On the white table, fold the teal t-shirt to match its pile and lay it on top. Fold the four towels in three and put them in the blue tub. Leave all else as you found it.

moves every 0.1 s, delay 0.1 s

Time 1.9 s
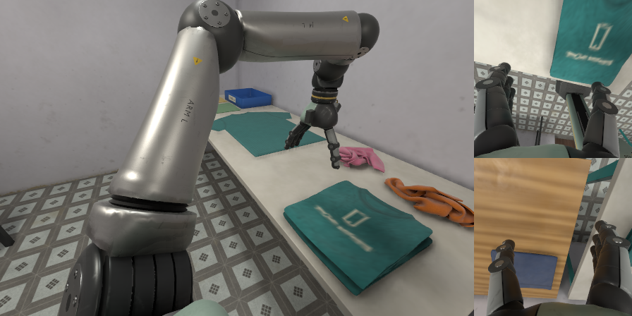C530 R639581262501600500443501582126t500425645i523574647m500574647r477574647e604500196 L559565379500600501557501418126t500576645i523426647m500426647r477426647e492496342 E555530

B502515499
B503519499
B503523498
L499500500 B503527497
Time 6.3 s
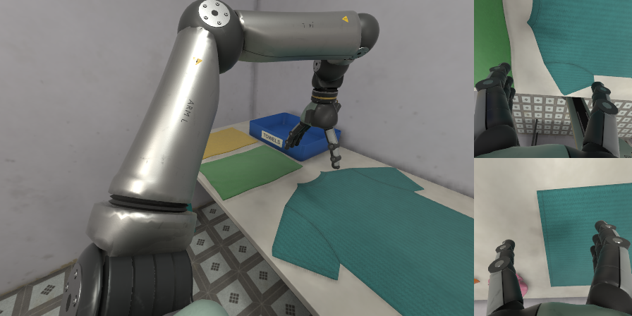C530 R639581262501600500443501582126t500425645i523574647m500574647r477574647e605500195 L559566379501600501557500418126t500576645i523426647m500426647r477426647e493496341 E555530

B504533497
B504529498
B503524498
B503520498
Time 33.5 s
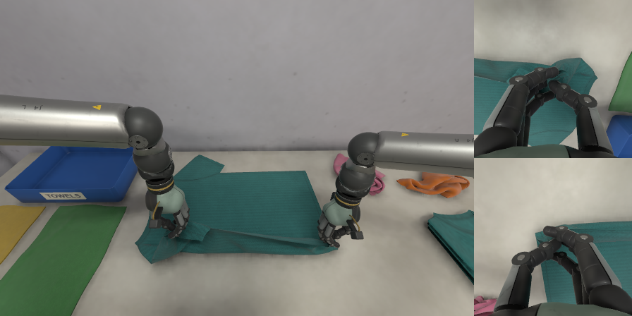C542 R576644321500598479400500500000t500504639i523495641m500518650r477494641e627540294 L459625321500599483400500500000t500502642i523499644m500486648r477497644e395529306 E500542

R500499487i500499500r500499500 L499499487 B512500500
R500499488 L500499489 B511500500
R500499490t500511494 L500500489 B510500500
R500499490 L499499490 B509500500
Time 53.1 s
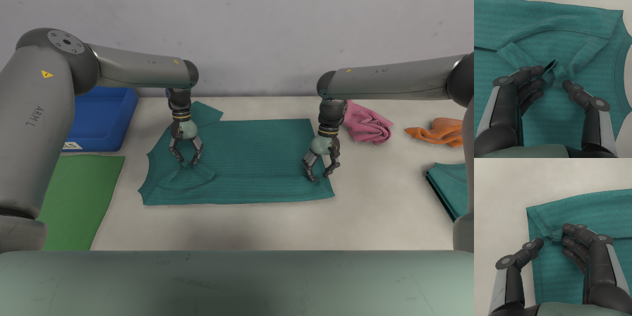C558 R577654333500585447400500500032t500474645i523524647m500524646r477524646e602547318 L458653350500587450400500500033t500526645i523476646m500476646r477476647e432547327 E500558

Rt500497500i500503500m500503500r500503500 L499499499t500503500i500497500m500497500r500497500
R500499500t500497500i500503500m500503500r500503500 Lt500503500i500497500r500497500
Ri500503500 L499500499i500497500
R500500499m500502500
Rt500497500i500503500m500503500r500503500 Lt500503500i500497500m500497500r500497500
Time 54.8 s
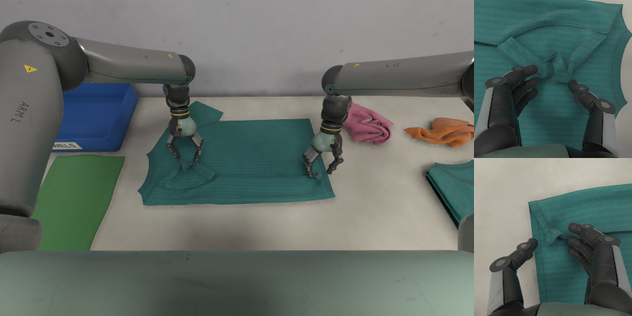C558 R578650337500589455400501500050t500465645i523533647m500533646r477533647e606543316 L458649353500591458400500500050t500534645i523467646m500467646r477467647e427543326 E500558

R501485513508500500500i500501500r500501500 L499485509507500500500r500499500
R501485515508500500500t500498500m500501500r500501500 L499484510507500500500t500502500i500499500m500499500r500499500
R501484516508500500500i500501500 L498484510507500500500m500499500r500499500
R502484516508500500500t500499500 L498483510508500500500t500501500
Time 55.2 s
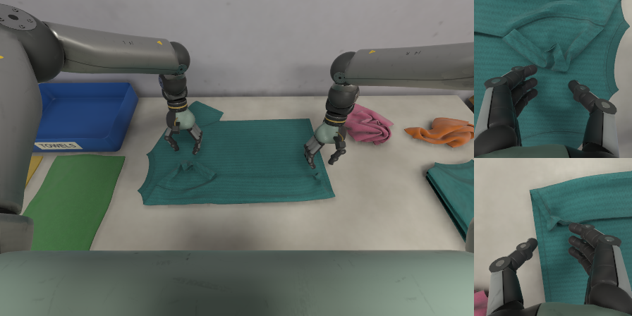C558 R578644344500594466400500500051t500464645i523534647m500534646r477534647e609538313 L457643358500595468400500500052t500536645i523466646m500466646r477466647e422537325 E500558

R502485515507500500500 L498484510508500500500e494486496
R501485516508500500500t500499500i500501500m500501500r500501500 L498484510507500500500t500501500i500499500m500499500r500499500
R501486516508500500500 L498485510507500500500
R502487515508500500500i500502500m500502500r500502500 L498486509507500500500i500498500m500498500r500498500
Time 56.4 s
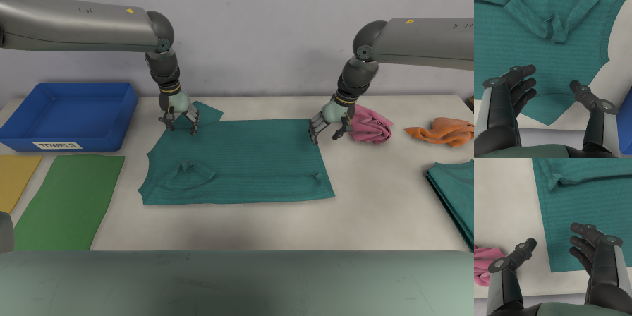C558 R580633359500600491400500500054t500463645i523536647m500536646r477536646e615531307 L456630368500600491400500500055t500537645i523464646m500464646r477464647e414527320 E500558

hold
B503499497
R499499499 B513497488
B524495477
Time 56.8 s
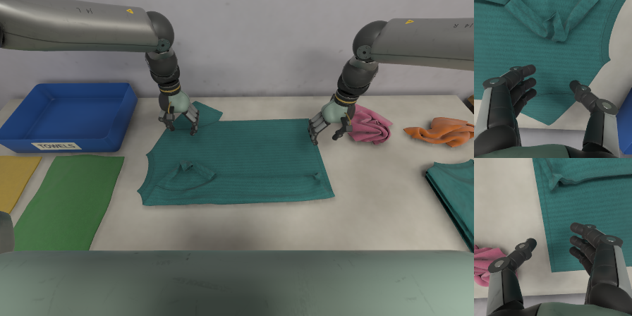C557 R580632359500600491400500500054t500463645i523536647m500536646r477536646e616531309 L456630369500600492400500500055t500537645i523464646m500464646r477464647e415527321 E500558

B533492468
B536491466
B532492470
B523495478
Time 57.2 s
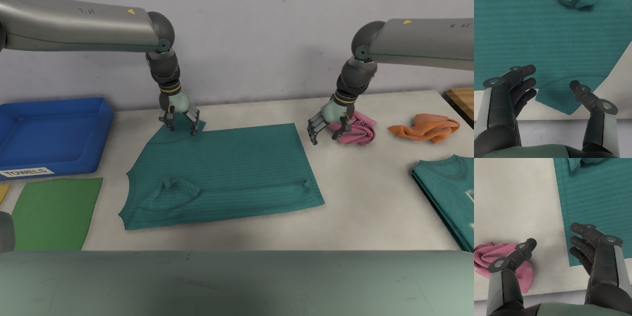C558 R580634358500600490400500500055t500463645i523536647m500536646r477536646e614531306 L456631367500600491400500500055t500537645i523464646m500464646r477464647e414527318 E500558

hold
hold
hold
hold
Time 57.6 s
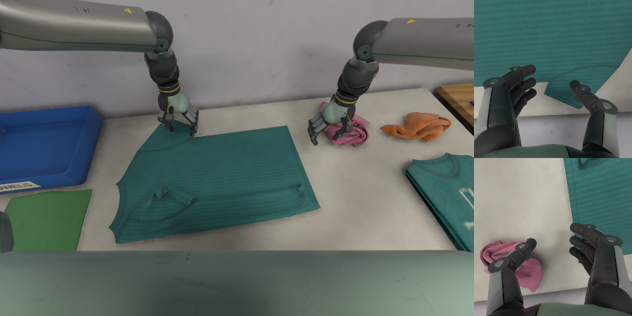C558 R580632359500600491400500500055t500463645i523536647m500536646r477536646e616531308 L456630368500600492400500500055t500537645i523464646m500464646r477464647e413527320 E500558

hold
L501502503
hold
hold
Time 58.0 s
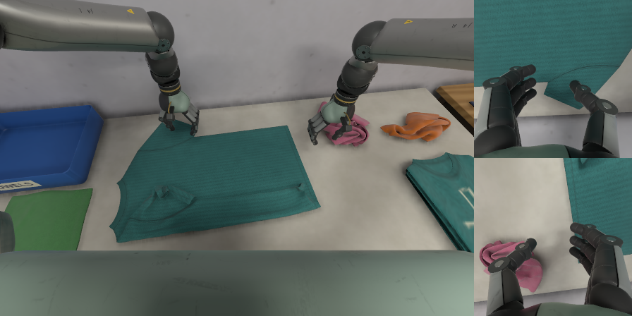C558 R580633359500600490400500500055t500463645i523536647m500536646r477536646e615531307 L456631368500600491400500500055t500537645i523464646m500464646r477464647e414527319 E500558

hold
hold
R495500505501499500500 L495500505501499500500
R489501511 L490502511502498500500
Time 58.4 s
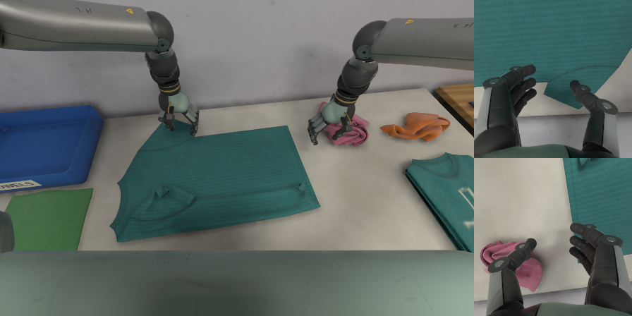C558 R579633360500600491400500499055t500463645i523536647m500536646r477536646e614531308 L455630369500600492400500499055t500537645i523464646m500464646r477464647e414527320 E500558

R485502514501498500500t500501500i500499500m500499500r500499500 L486503515502498500500t500499500i500501500m500501500r500501500
R483502516502498500500 L484503517502499500500
R482502517502498500500t500503500 L484503518502499500500t500497500r500502500
R481503519502498500500t500501500i500499500r500499500 L483504520502498500500t500499500
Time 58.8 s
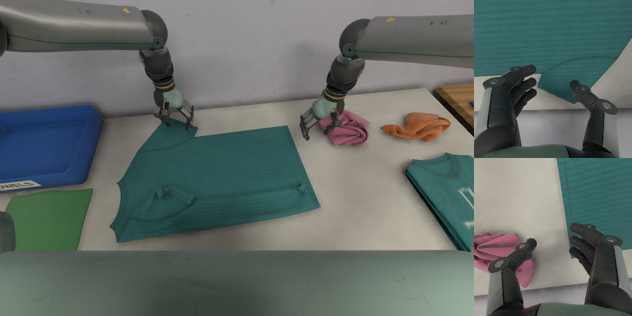C558 R572634367500600493400500497053t500464645i523535647m500535646r477535647e607532313 L449632377500600495400500497054t500537645i523465646m500465646r477465647e414529320 E500558

R480505521502498500500t500502500i500498500m500499500r500499500 L482506521503498500500t500498500i500501500m500501500
R479506521501498500500t500506500i500496500m500497500r500496500 L481507522503498500500t500494499i500503500m500503500r500503500e507515506
R478507522501498500500t500501500i500499500m500500501r500499500 L480509523502498500500t500499500i500500501m500500501r500501500e510518507
R478509522502498500500t500504500i500498500m500498500r500498500 L481511523502498500500t500496500i500502500m500502500r500502500e513521508
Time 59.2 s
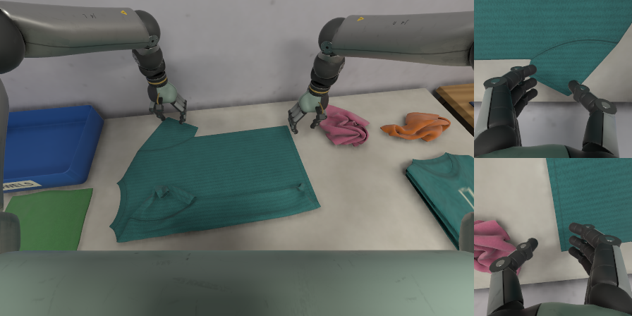C558 R564637377501600495400500494048t500467645i523533647m500534646r477533647e595535320 L441635387500600497400500494049t500533644i523466647m500466646r477467647e416535322 E500558

R480511521502498500500t500499500i500499500m500499500 L482513521503498501500t500501500r500501500e515522508
R482512520502498500500m500498500 L484514519503498501500e515525508
R483514518502498501500 L486517517503498500500t500501500e517528506
R485517516502498501500r500499500 L488520515503498500500i500501500m500501500r500501500e519530506
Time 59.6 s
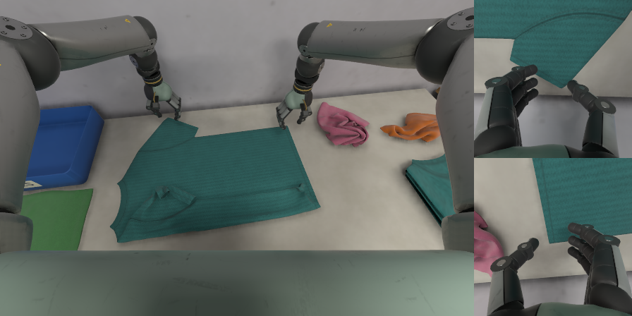C558 R555644386500600497400500491048t500467645i523532647m500532647r477533647e582541325 L434643396500600501400500490049t500534645i523467646m500467646r477468647e422545325 E500558

R489519513502498500500m500499500 L492520511e520527505
R492518510502498500500t500501500i500499500m500499500r500499500 L494520508502498501500t500499500i500501500m500501500r500501500e518523504
R495517505502499500500t500503500i500498500m500498500r500499500 L496518505503498501500t500498500i500501500m500501500r500501500e512520502
R498514503502499500500t500501500i500499500m500499500 L498514501503498500500t500494500i500503500m500503500r500503500e507517501
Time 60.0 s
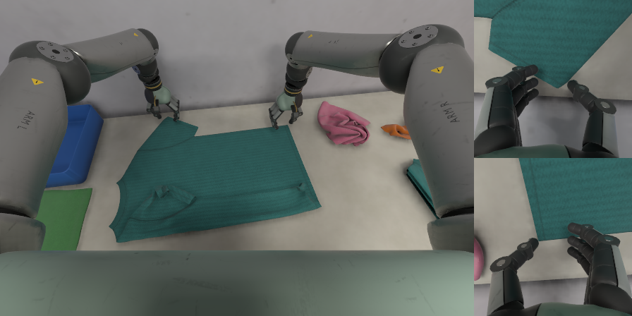C558 R551651391500600499401500488047t500467645i523532647m500532647r477532647e575547327 L431651401500600504401500488048t500533645i523468646m500468646r477468647e427553326 E500558

R499508500502499500500 L499508498t500499500i500501500m500501500r500501500e505511500
R500503498 Lt500501500
Lr500499500
L501498498
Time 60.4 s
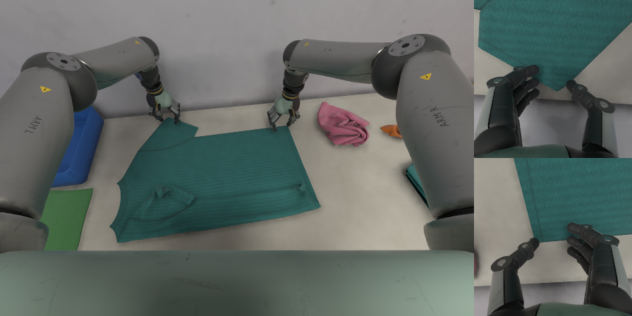C558 R551654392500600500401500487045t500468645i523531647m500531647r477531647e574549327 L431654402500600505401500487045t500532645i523469646m500469646r477470647e427555326 E500558

hold
hold
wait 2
R501499498 L501498496
hold
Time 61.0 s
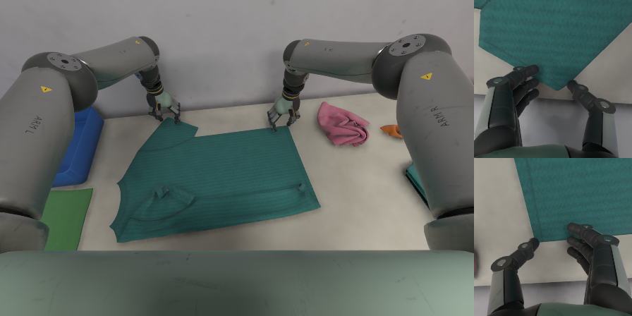C558 R551654392500600500401500487045t500468645i523531647m500531647r477531647e575549327 L431654402500600505401500487046t500533645i523469646m500469646r477469647e427555326 E500558

R501499498 L501498496
hold
hold
hold
R500501498 L500501498
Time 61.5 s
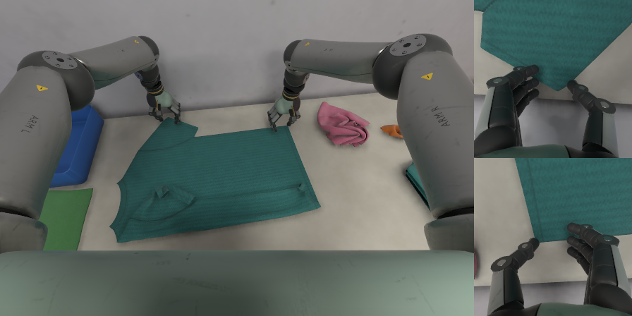C558 R551654392500600500401500487045t500468645i523531647m500531647r477531647e575549327 L431654401500600505401501487046t500533645i523469646m500469646r477469647e426555326 E500558

R500504498 L500503498
R500506499 L500505497
R500506500 L500506497
R500506499 L500507497
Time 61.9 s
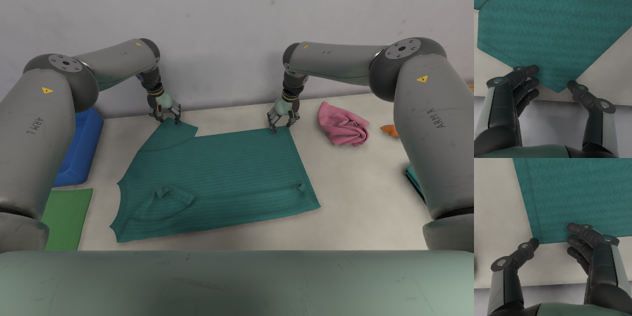C558 R551656392500600500401500487045t500468645i523531647m500531647r477531647e573551327 L431656401500600505401500487046t500533645i523469646m500469646r477469647e427557326 E500558

R500506499e492514501 L500506498
R500506499e492515500 L500505498
R500505499t500502500i500498500m500498500r500498500e492512500 L501504497t500499500i500502500m500501500r500502500
Rt500503500 Lt500497500
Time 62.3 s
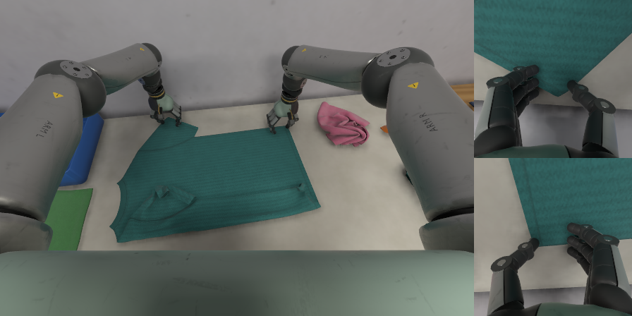C558 R551658393500600500401500487045t500468645i523531647m500531647r477531647e572555327 L431658402500600505401501487046t500533645i523470646m500469646r477469647e429559326 E500558

R500503497t500510498i500495499m500495499r500495499 L500502496t500489498i500505499m500505499r500506499
R499503497t500519495i500490498m500490498r500491498 L500502496500500501500t500480495i500510498m500510498r500510498
Rt500525492i500486497m500486497r500487497 L500502496t500475491i500514497m500514497r500514496
Rt500522492i500487497m500487497r500487497 L500501496t500478492i500513498m500514497r500513497
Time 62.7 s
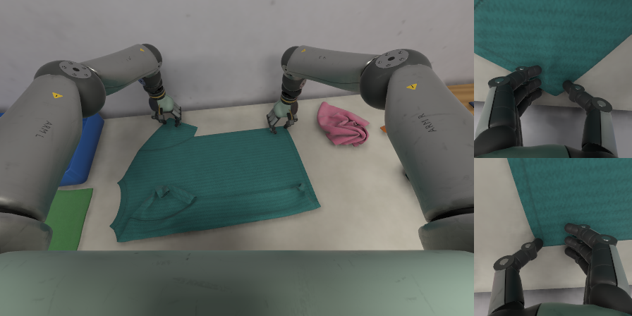C558 R550659393500600500401500487023t500482641i523523645m500523645r477523645e572555327 L431659402500600505401500487022t500518641i523478644m500477645r477478645e428559326 E500558

R500501498t500515495i500489498m500489498r500489498 L501500495t500486495i500510499m500511498r500510498
R500500497t500505500i500493500r500494500 Lt500496500i500506500m500506500r500506500
Rt500498503i500497501m500497501r500498501 L500499496t500503503i500502501m500502501r500502501
R500500498t500495504 L500499496t500506505i500500502m500500502r500500502
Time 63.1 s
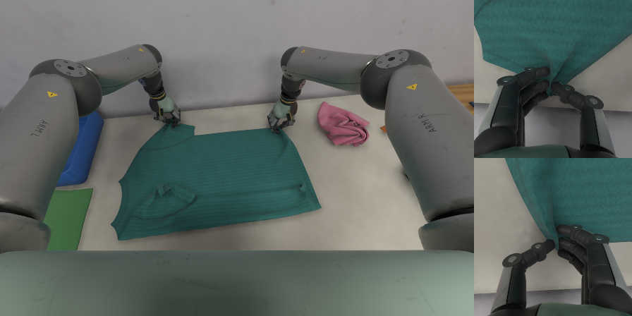C558 R550659392500600500401500487003t500493638i523514644m500515644r477514644e573555327 L431659401500600505401500487001t500506638i523487643m500487644r477488644e427558326 E500558

R500500498t500495503i500500501m500499501r500501501 L500499496t500506505m500499502r500499502
R500500497t500494503i500501501m500501501r500502501 L500500496t500506504i500498502m500498502r500498502
R500500497t500491504i500503502m500503502r500503502 L501500496t500508504i500497502m500497502r500497502
Rt500495504 L501500496t500504503m500498501r500499501
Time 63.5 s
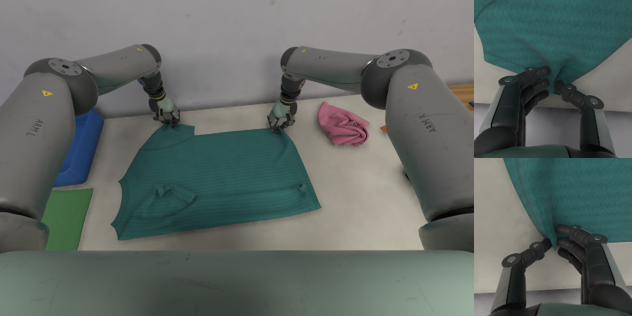C558 R550659392500600500401500487008t500487642i523514645m500514645r477515645e573555327 L431659400499600505401500487009t500513643i523486645m500486646r477486646e425558326 E500558

R499501498t500501501i500501501m500501501r500500501 L501501496t500499501i500500501m500501500r500501500
Rt500511496i500496499m500496499r500495498 L501501496t500493498i500503500m500504499r500505499
R498502497t500519491i500491497m500491497r500489496 L501501496t500487494i500506498m500507497r500508497
Rt500520490i500490497m500489497r500488496 L501501496t500483492i500509497m500510497r500511496
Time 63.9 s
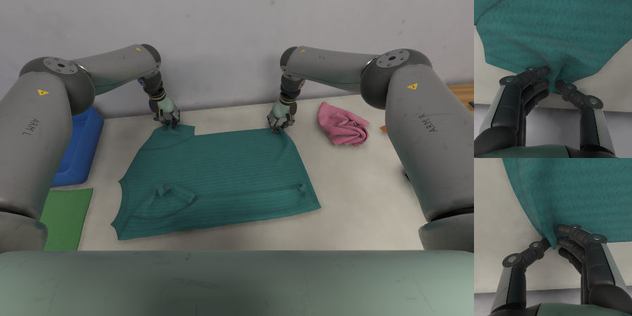C558 R549659392500600500401500487003t500492641i523512644m500513645r477512645e572555327 L432659399499600505401500487003t500509642i523488645m500488645r477489646e424557326 E500558

Ri500491497m500490497 Lt500484492i500509497m500509497r500510496
R499500497i500493498 L500500497t500486493i500508498m500509497
Rt500515492i500494498m500488496r500497499 L501500496t500487493i500506498m500511496r500505498
R499501497 Lt500487493m500512496
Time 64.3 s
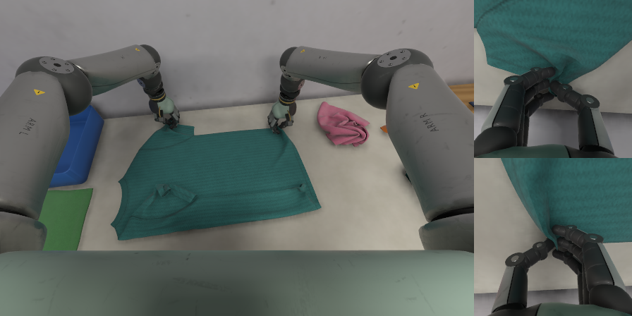C558 R549659392500600500401500487001t500494641i523507643m500513645r477504642e573555327 L432659399499600505401500487000t500504640i523496643m500488645r477498642e423557325 E500558

Ri500494498r500498500 L501500496t500487493i500504499r500503500
Lm500513496
Rt500515492m500487496 Lt500487493
Rr500499500 L500500498t500486493i500504499m500514496r500502500
Lt500486492
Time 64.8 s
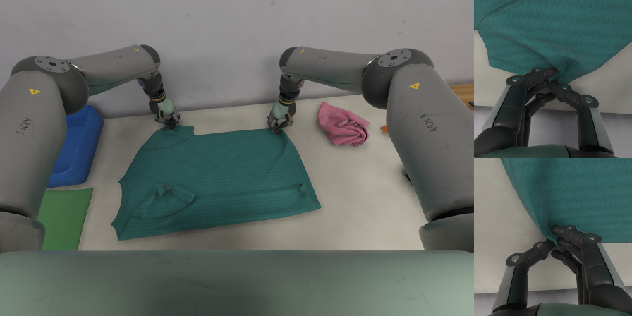C558 R549659392500600500401500487001t500495641i523506643m500514645r477502642e573555327 L432659398499600505401500487000t500503641i523497643m500488646r477501642e422557325 E500558

R500501498m500486496 Li500504498m500515495r500502499
Rt500515492i500494498r500499500 Lt500485491i500505498r500502499
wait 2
Rt500516491 Lm500516495
Ri500494498m500485496r500499500
R500500498 L501498497
R500498497501500500500 L501494495501500500500
R501496497502500500500t500516491i500494498m500484495 L500491493502500500500t500485491r500501500
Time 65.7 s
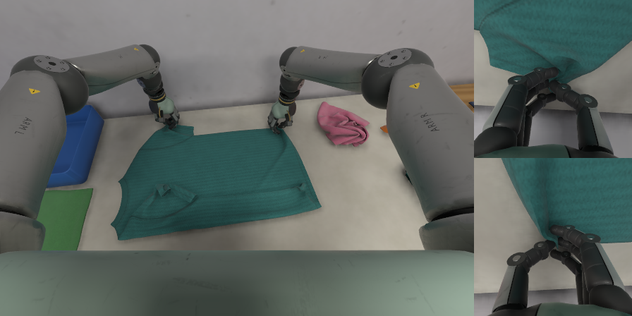C558 R549658391500600500401500487000t500496641i523504643m500514646r477500642e574554327 L432658398499600505401500487000t500502641i523499643m500488647r477503641e420555325 E500558

R502494496503500500500r500499499 L501487492t500485491m500517494
R501493495503500500500m500482494 L501486491502500500500i500503499
R502492495503500501500t500515492i500495498r500498500 L502486490t500485491
R501492495r500499500 L502486489501500501500i500504499r500501500
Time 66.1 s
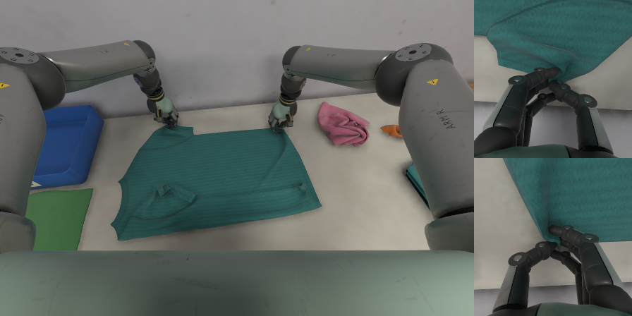C558 R549656390500600504401500487000t500498641i523503643m500515648r477499641e580551326 L432653395499600508401500487000t500502641i523500642m500487647r477503641e412550322 E500558

R502492494502500500500i500495498m500481493 L502486488501500501500
R502493493502500500500t500515491i500494498r500499500 L501486488502500500500m500518493
R501493493503500500500m500480493 L501487486t500484491
R501492492r500499500 L502486484501500500500
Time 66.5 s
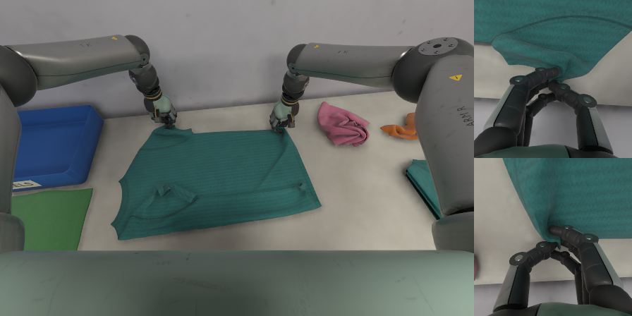C558 R549653388499600508401500487000t500499641i523502644m500516648r477499642e586549324 L433648390499599511401500487000t500502641i523501643m500487647r477504641e405546319 E500558

R502492491502499501500t500515491r500499500 L503486484502500500500r500501500
R503493491502500501500m500479492 L503487483t500484490i500504498m500519493
R502494491502500501500r500499500 L503487482501500500500
R502494491503500500500 L503487481501501500500r500501500e489490492
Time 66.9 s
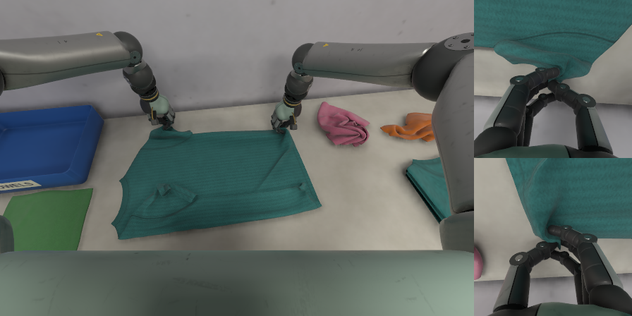C558 R550651385499599511401500487000t500499641i523501643m500516648r477498642e592547323 L434642384499599513401500487000t500501642i523501643m500487648r477505641e398542314 E500558

R502494490503500500500t500516491i500495498 L502488480502501500500t500484490
R502494489 L503489479
R502494488502500500500r500499500 L503490479501499501500m500520493
R502495488503500501500t500516490i500494497m500478492 L503490478501500501500
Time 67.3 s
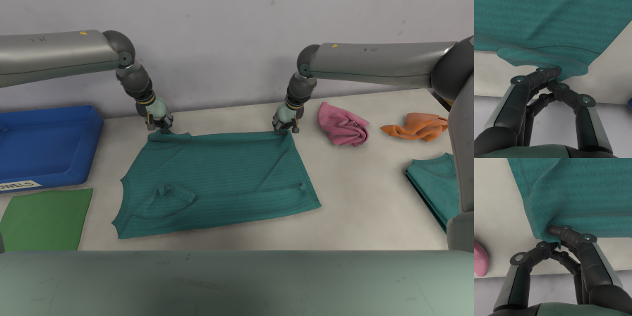C558 R551648381498599515401500487000t500499642i523501644m500516648r477497642e597545320 L435637375499599516401501487000t500501642i523502642m500487648r477506641e392539310 E500558

R503496488 L503491477501500500500
R503496488502500500500 L503492477502500500500m500520492r500501500
R502496488502500500500 L504493476t500483490
R502496488502500500500 L504494476501500500500
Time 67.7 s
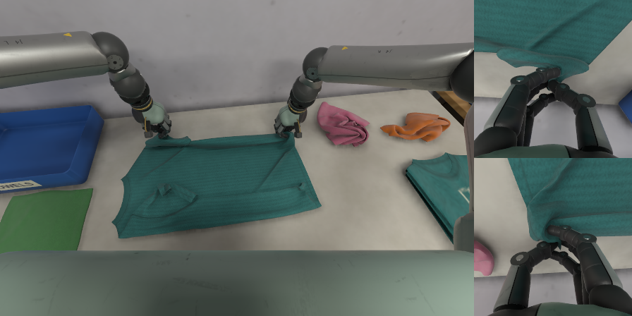C558 R551647376498598519401500487000t500499642i523500643m500516649r477496642e603544318 L436634366498598518401500487000t500501642i523502642m500487648r477506641e386538305 E500558

R502497488503499500500 L503495476501500500500e494496493
R503498487 L503497475502500501500t500483489i500504499m500521492
R503499486502500501500e508497495 L504498474
R502499487502500501500 L504498475501500500500
